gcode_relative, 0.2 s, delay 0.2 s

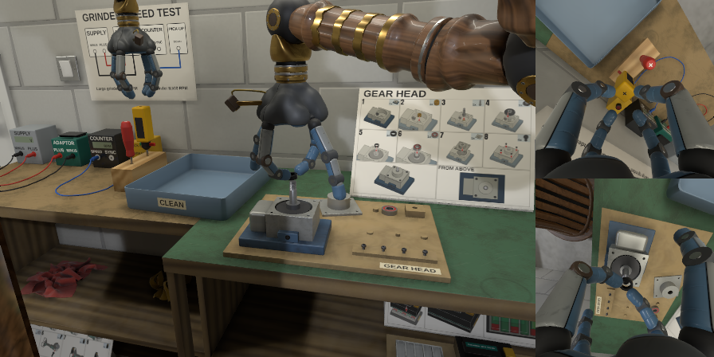R 533 -74 1006, 0 0 -100, 91 -42 0, 17, tips 0 -18 163, 116 0 177, 0 19 162, -116 0 177. L 776 513 1131, 0 0 -100, -99 -16 0, 52, tips 0 36 179, 36 0 179, 0 -35 178, -35 0 179. Base. Camera -123 -333 1251, 85 41 -33, 42 -91 -4

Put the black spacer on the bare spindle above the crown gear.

T1 G91 G1 X0.3 Y-0.2 Z0.2 A0.9 B0.8 C0.0 S2.7
T2 G91 G1 X0.0 Y0.0 Z0.0 A0.0 B0.0 C0.0 S52.1
